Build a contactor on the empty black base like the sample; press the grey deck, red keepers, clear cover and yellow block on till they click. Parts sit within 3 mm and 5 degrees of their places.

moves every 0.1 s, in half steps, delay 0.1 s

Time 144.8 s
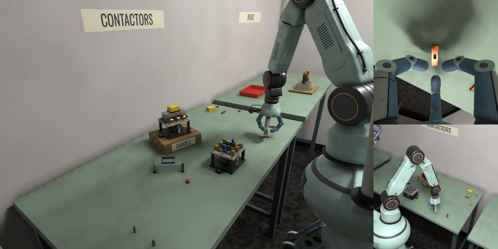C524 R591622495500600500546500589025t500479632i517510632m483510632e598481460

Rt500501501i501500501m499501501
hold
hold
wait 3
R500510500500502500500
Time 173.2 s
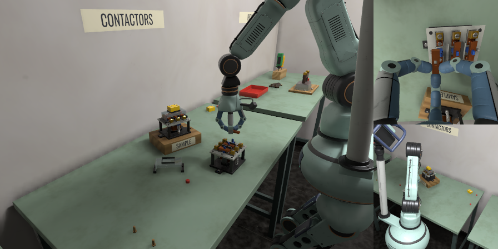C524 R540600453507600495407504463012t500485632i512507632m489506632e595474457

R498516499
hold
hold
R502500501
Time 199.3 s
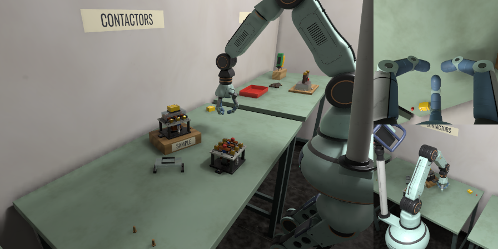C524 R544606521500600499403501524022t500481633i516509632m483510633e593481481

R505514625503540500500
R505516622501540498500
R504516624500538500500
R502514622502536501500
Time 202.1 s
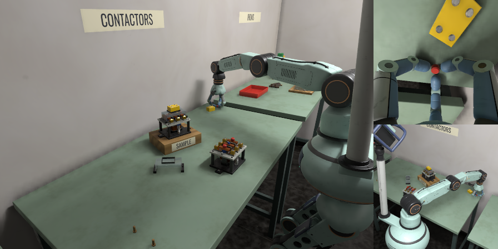C524 R546628604500600500446500584022t500481633i516509632m484510633e589550529

Rt500505500i496498500m504497500
Rt500505500i496497500m505498500
Rt500500499i500499500m505498500
Rt500501498i498499498m502499498
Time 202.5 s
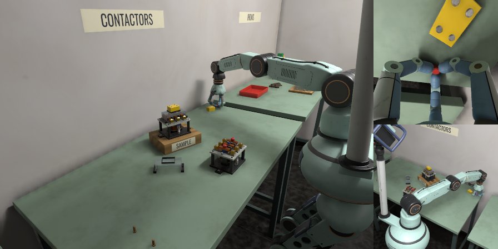C524 R546627604500600500446500584011t500487633i512507633m488507633e589550529

Rt500503496i494497495m505497495
Rt500506496i491496494m506496494
Rt500504498i494497496m505497496
hold
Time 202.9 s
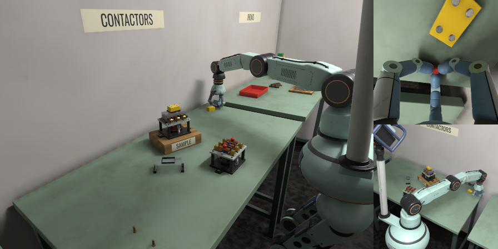C524 R546628604500600500446500584010t500487632i511507632m489506632e589550529

hold
R500486500
R500472497
R499464484500498500500
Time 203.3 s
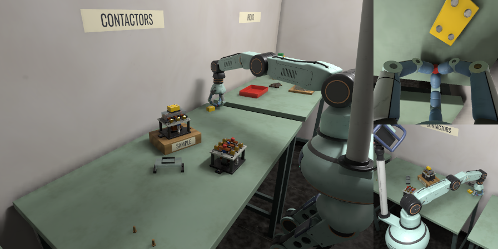C524 R546626604500600500446500584009t500487632i511507632m489506631e589549529

R497464468500494500500
R495468441500488500500
R494474415500484500500
R495476395500480500500
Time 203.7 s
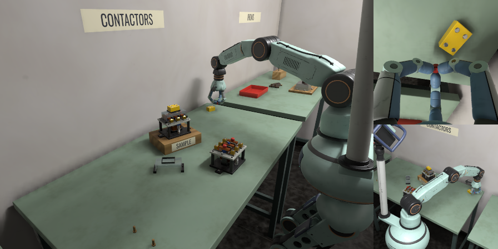C524 R546619594499600500441499581009t500488632i511506632m489505632e588531525

R494480382498476499500t500502499i497498498m503499498
R494484377498472499500
R494484377498470499500
R494482377498468499500
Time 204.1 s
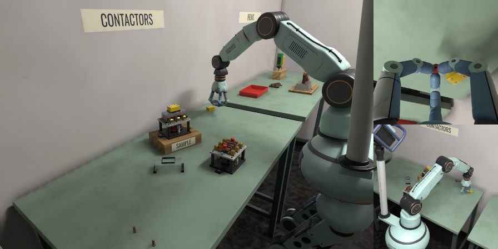C524 R544614569499600501427498568009t500488632i511506632m489506632e588507511

R494482380497468498500
R493484381497466498500
R492484378498464499500
R492482378498464499500
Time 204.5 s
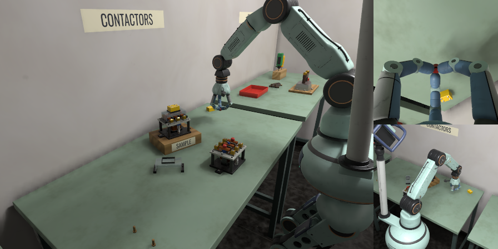C524 R542610543500600501412499548009t500488632i511506632m489506632e588492496

R493482381498464499500
R494482380497464500500
R493482381497464500500
R491482383498466499500
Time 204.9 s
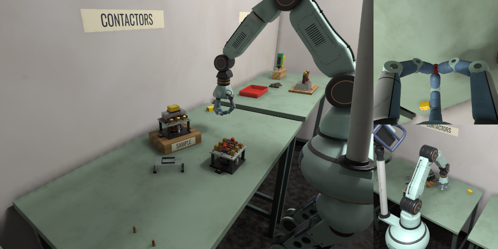C524 R541606516499600501402499522009t500488632i511506632m489506632e591482482

R491482380498466499500
R491482380498466499500
R493482381497466500500
R493482381497468500500
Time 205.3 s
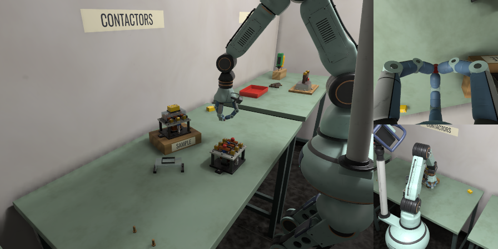C524 R539602490500600501400500496009t500488632i511506632m489506632e594476470

R491482380498470499500
R492482378498472499500
R491482380497474500500
R493488391497478500500
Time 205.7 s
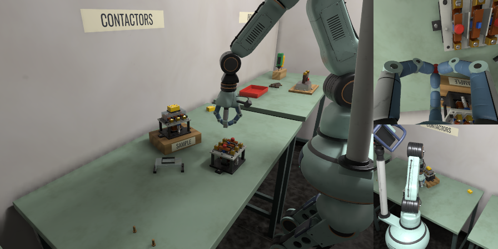C524 R538598464500600501404500474009t500488632i511506632m489506632e598473460

R492494408498482499500
R493508430498488499500
R495520454497492500500
R498526476
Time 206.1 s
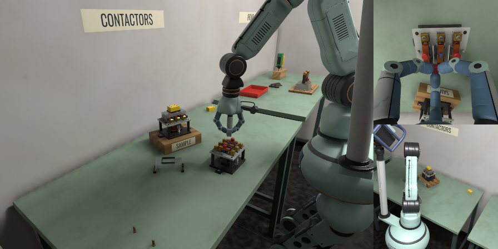C524 R537598446500600501407500462009t500488632i511506632m489506632e597472453

R499526492
R500516497
hold
R500500500
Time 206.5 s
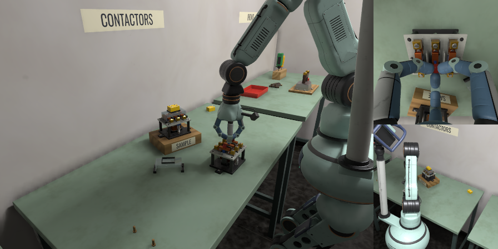C524 R537603444500600500408500461009t500488632i511506632m489506632e593474452

Rt500501499i496499498
hold
R499504502502500497500
R500508503504500495500
R500510500
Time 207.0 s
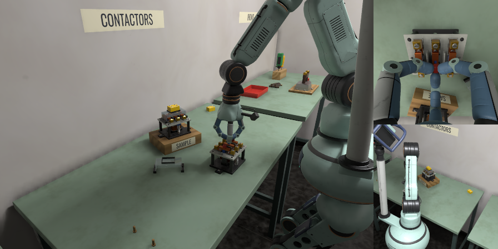C524 R537603444500600500408501461009t500488632i510506632m489506632e593474452

R500510500501500498500
R502508501
R500510500
hold
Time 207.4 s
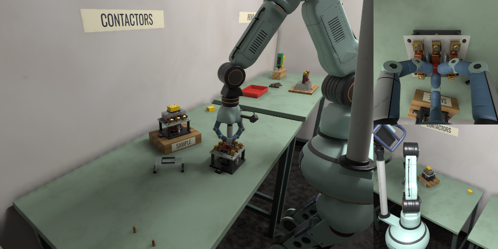C524 R537605444502600502408503461009t500487632i510506631m489506632e591476452

Rt500503499i496498498m504497498
hold
hold
R499508502
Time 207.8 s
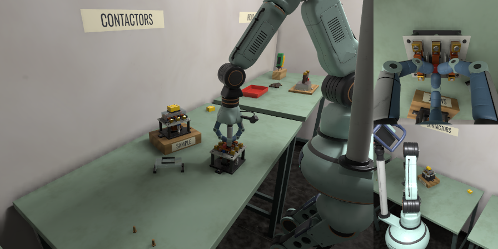C524 R537605444502600502408502461009t500487632i510506631m489506632e590476452

R499514502
R500520500m504496497
R499524502i495497498
R499524502t500504499i495497498m505497498
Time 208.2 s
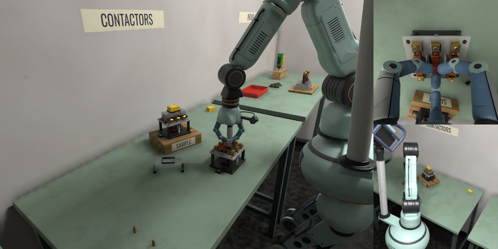C524 R537606444502600502408502461009t500487631i511506631m489506631e590476452

hold
hold
R499516502
R499508502500500500500
R499502502
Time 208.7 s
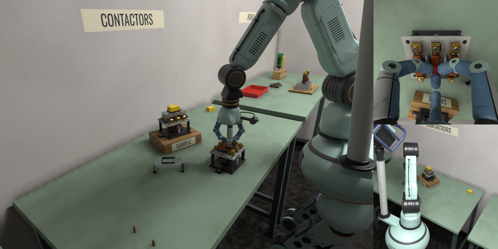C524 R537606444502600502408502461010t500487630i511506630m489506630e590476452

R499496502t500503499i496498498m504498498
Rt500501499i499499499m501499499
Rt500499499i501501499m499500499
Rt500496499i503502499m497502499
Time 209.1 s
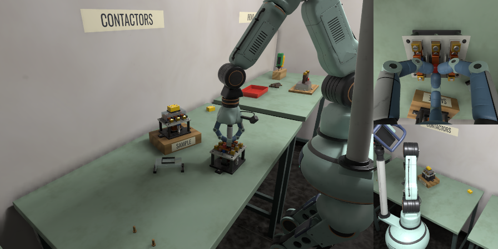C524 R537605444502600502408502461009t500487631i511506631m489506632e591476452

R500498500
Ri503501500m497502500
Rt500498501i503501501m497501501
Ri502501502m497501502
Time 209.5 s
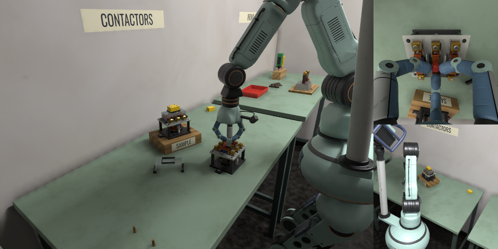C524 R537605444501600502408502461016t500483631i513508630m487508631e591476452

Rt500498502i502501502
Rm499501501
hold
Ri501501500
hold
R500498500
R499488502
R494476501t500494500i505503500m494503500
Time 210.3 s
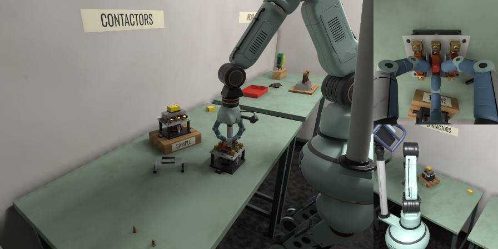C524 R537605444501600502408502461022t500481633i517509632m484509632e591475452

R481470498500496500500t500487501i512507501m488507501
R462474494500490500500
R434488490500482500500t500493500
R411504488500474500500
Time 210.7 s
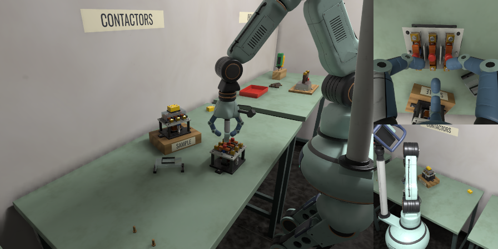C524 R532599443501600502409502458043t500470634i526515633m475514633e592475452

R393516486500464500500
R384520484499456502500
R378522482499452502500
R378522482499454502500
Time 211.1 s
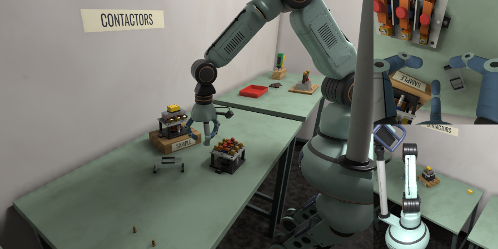C524 R510602440501600501423502436049t500468633i528516633m472516633e577485449

R388524485499460502500
R401526488498466503500
R424530490498474503500
R450534492499484502500
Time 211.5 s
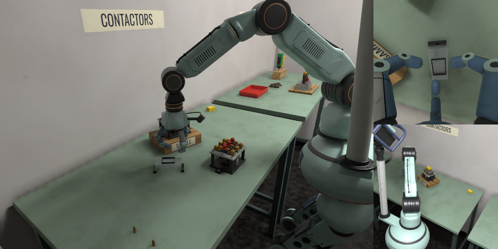C524 R486607437501600500446501416049t500468633i529516633m472516633e561502446

R475534496500492503500
R491530498
R498518499
hold
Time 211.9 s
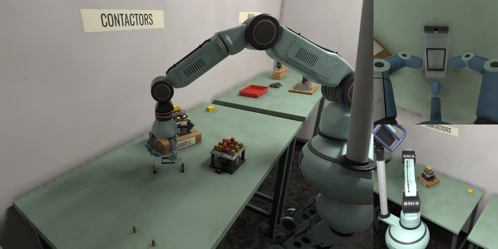C524 R479614436500600500453500412049t500468633i529516633m472516633e555511445

hold
hold
R502508501500502500500
R502516501500504500500
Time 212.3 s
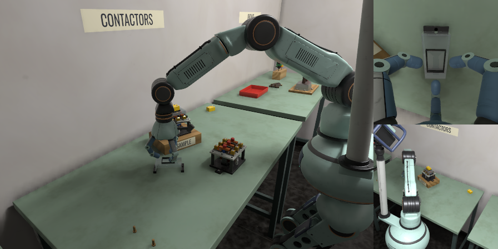C524 R479615436500600500453500412049t500468633i529516633m472516633e555511445

R502522501
R502520501
R500512500
R500504500
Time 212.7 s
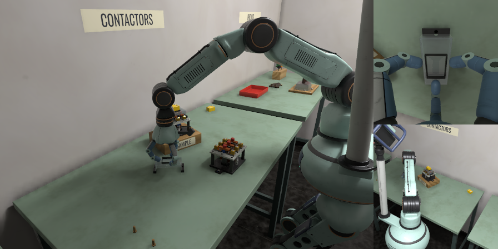C524 R479619436500600500451500413049t500468633i529516633m472516633e554512445

hold
Rt500505499i495497499m504498499
Ri495497500
hold
Rt500506500i496498500m504497500
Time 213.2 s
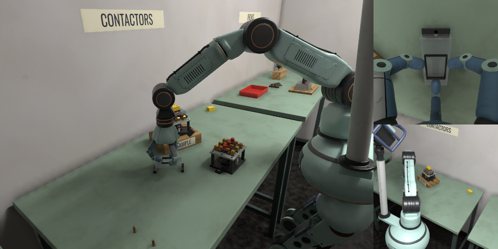C524 R479619436500600500451500413041t500472632i525514633m475515633e554513445

Rt500502500i496498500m504497500
Ri499499500m501500500
Rt500504498i496497498m503498498
Ri496497497m504498497
hold
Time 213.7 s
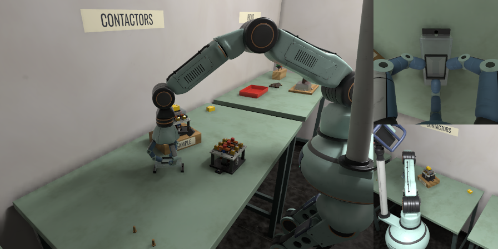C524 R479619436500600500451500413039t500473633i524514633m477513633e554513445

hold
R500488500
R502472501m503498499
R504458501
R512450501
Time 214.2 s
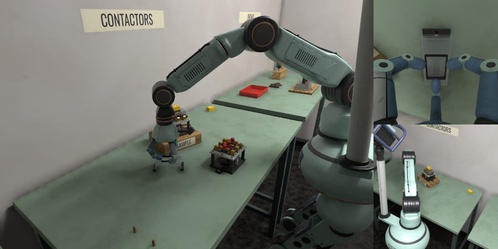C524 R479616436500600500451500413039t500473633i524514633m477514632e555511445

R528440503500490500500
R548434506501478498500
R576438510501464498500
R597444511500452497500
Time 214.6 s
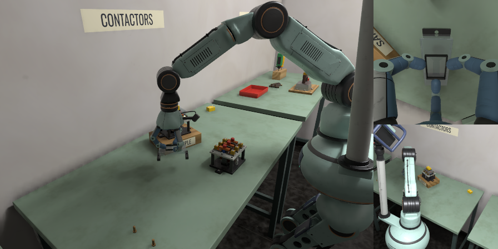C524 R485604437500600500458500409039t500473633i524514633m477514632e562500447

R609454513500444497500
R616462513501438498500
R617468514501438498500
R617474514501440498500
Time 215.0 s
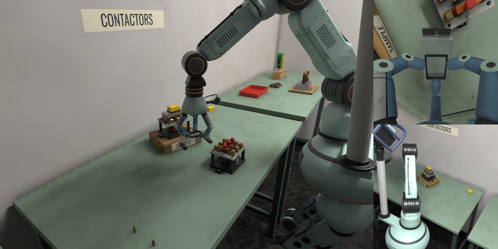C524 R508593440500600500497500400039t500473633i524514633m477514632e580482450

R606486513500450497500
R593502510500460497500
R564522509501476498500
R536534505501488498500
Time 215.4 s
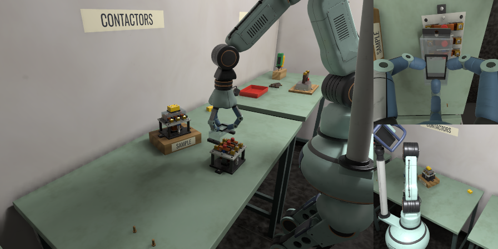C524 R532590442499600500535500406039t500473633i524514633m477514632e598472452

R514536501500494497500
R503530500
R500518500
Rt500505497i496495498m503499499
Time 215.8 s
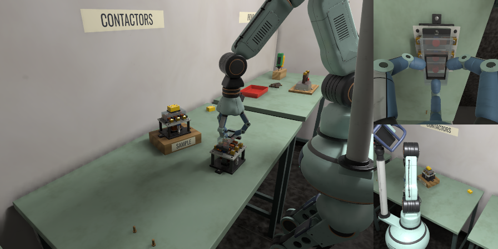C524 R536597443501600500541500409039t500473633i524514633m477514632e596473452

hold
hold
R500506500500500503500
R500512500500502503500
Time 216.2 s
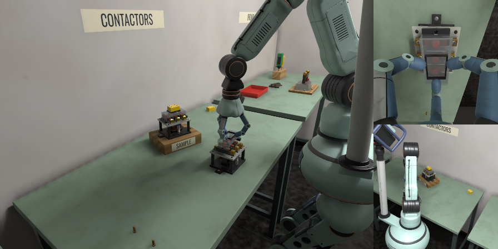C524 R536598443501600500540500409039t500473633i524514633m477514632e596473452

R501514498
R498512499
R500510500
R500508500
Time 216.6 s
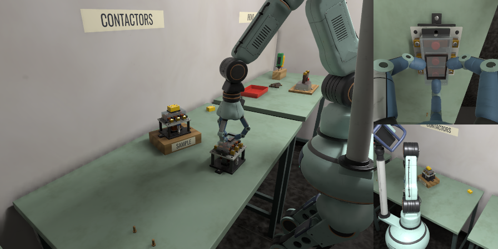C524 R536601443499600501540501408039t500473633i524514633m477514632e594474452

hold
hold
hold
R502504501
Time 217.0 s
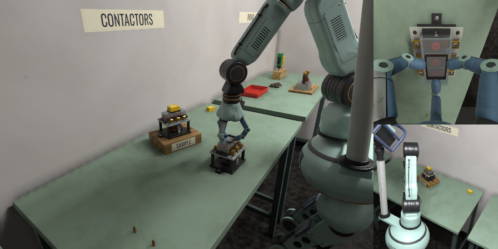C524 R536602443500600501540501408039t500473633i524514633m477514632e594474452

R502510501
R503514500
R503518500
R500520500
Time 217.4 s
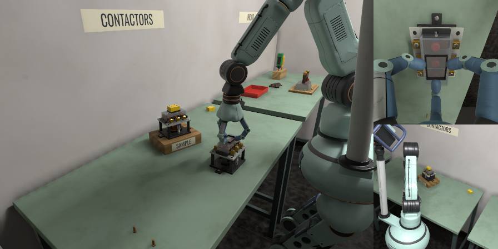C524 R537602443499600501540501408039t500473632i524514632m477514632e593474452

R503524500t500504499i495497499m503498499
R503528500
R503532500
R503532500
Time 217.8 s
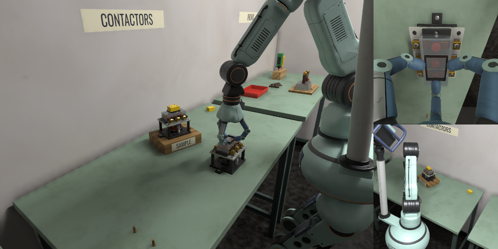C524 R536603443499600501540501408040t500472631i525514630m477514630e592474452

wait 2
R503520500
R502510501500500500500
R502500501
R503492500t500503500i496498500m502498500
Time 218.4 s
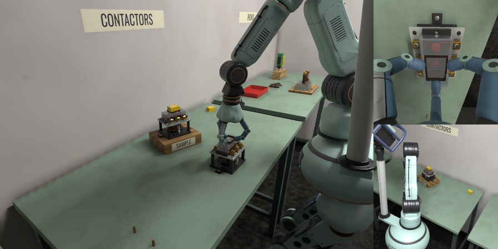C524 R536603443499600501540501408039t500473631i524514630m477514630e593474452

R502488501t500501499i499499499m501499499
R502488501t500499498i502501499m499501499
Rt500497499i504501502m497502501
Rt500495501m496503502
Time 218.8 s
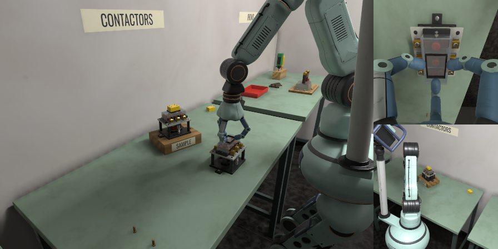C524 R537601443499600501540501408039t500473632i524514631m477513631e595473452

Rt500496503i503501502m496502503
Ri502501501m497502502
R500500500t500498502i502501501
Rm498501501
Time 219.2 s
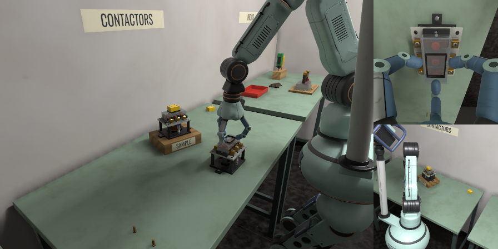C524 R537601443499600501540501408050t500467634i528516634m472517634e595473452

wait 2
R502486501
R502472504t500503498i498499498m502499498
R503468520i497498499m503498499
R501472538500502500500t500501499i500501500m500499500
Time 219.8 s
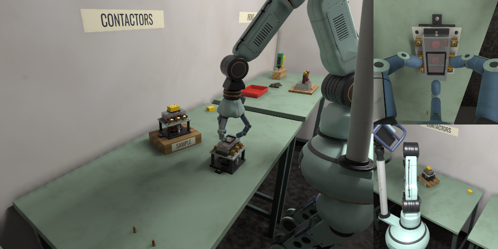C524 R537598443499600501540501408050t500467634i528516634m471517634e597472452

R497486563500504500500t500501499i498499499m503498499
R497500586500506500500t500499500i500500499m499501500
R499510603501506498500t500501501i497498498m502499499
R498514614501508498500t500500501i501500500m499500500
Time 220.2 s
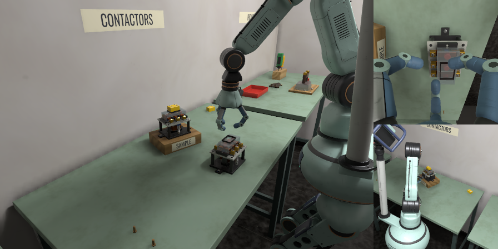C524 R537594456498600500537501407046t500469633i526515632m474515633e600471456

R496516620501508498500t500500499
R496516623502508501500t500500499
R498516622502510501500
R499516620501512498500
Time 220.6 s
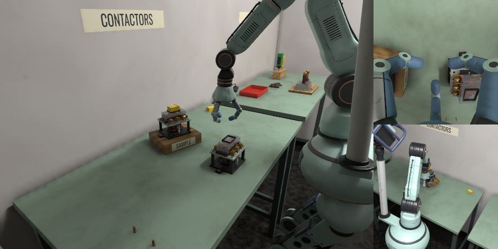C524 R536597482499600500532500405046t500469632i527515632m473515633e597474465

R499516620501510498500
R498516622503510500500
R497516619503512500500
R496516620503512500500
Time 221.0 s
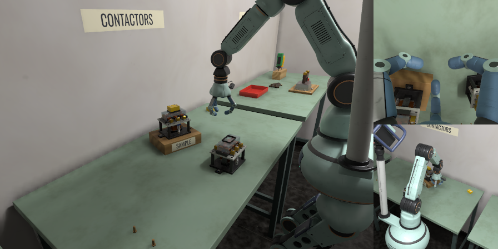C524 R536601508499600500524500403046t500469632i527515632m473515633e592479476

R495516619503510500500
R497516619500510500500
R497516619500510500500
R498516622503510500500
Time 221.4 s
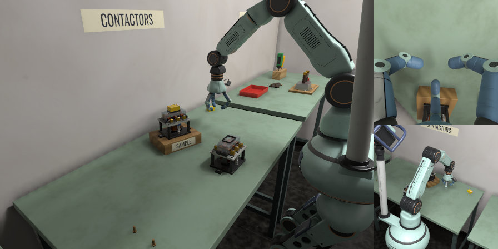C524 R535604534500600499516499401046t500469632i527515632m473515633e588488489

R497516619503510500500
R497516619502510501500
R497516616502510501500
R497516616503508500500
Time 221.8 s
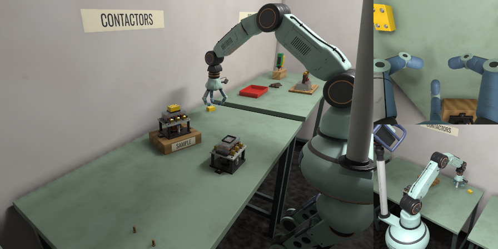C524 R535607560500600499509499400046t500469632i527515632m473515633e585502504

R497518606503508500500
R496522588502506501500
R497528563500504500500
R498532542
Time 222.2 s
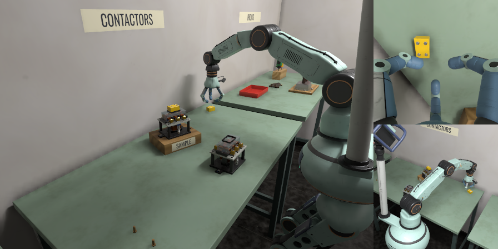C524 R534611583500600500503500400046t500469632i527515632m473515633e583521517

R500530520
R500526507
R499516502
hold
